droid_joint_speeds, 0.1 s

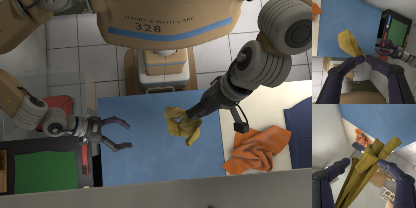R joints 57 65 -75 114 -32 12 -69, 384 -164 1104, 23 81 -54, -85 -10 -51, 55, tips 0 -36 146, 0 35 146. L joints 137 18 -93 109 -65 28 -60, 352 38 1345, 26 -33 -91, 22 -90 38, 0, tips 0 10 145, 0 -5 144. Torso joints 674. Base. Camera 395 -70 1972, -12 1 -99, 8 100 0

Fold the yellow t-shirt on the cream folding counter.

[-0.08, 0.02, 0.03, 0.05, 0.05, -0.01, 0.31, 0.56, 0.000, 0.000, 0.000, 0.000, 0.000, 0.000, 0.04, -0.03, -0.06, -0.05, 0.03, 0.05, -0.55, 1.00, 0.000, 0.000, 0.000, 0.000, 0.000, 0.000, 0.000, 0.000, 0.000, 0.00]
